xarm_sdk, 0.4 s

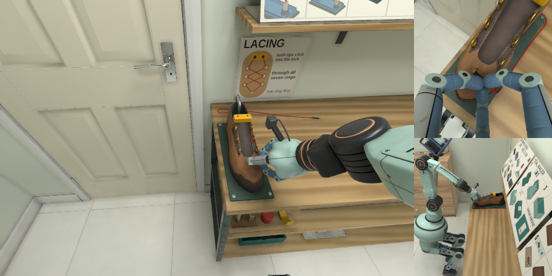R 380 40 905, 53 33 -78, 19 -94 -27, 2, tips 0 -8 131, 9 4 133, -8 4 133. Base. Head -5 46. Camera 91 203 1305, 70 -6 -72, -8 -100 0
arm.set_servo_cartesian([380.4, 39.6, 904.8, -160.7, -34.3, 0.2])
arm.set_gripper_position(11)
arm.move_thumb(0.0, -7.9, 131.2)
arm.move_index(8.8, 3.7, 132.9)
arm.move_middle(-8.4, 3.8, 132.9)
base.move(0.0, 0.0, 0.0)
head.move(-4.7, 45.8)

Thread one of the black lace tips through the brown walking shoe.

arm.set_servo_cartesian([381.8, 53.5, 903.0, -154.4, -34.5, 0.6])
arm.set_gripper_position(3)
arm.move_thumb(0.0, -7.1, 130.9)
arm.move_index(4.2, 2.1, 130.0)
arm.move_middle(-3.9, 2.3, 129.7)
base.move(0.0, -0.2, 0.0)
head.move(-4.9, 45.8)
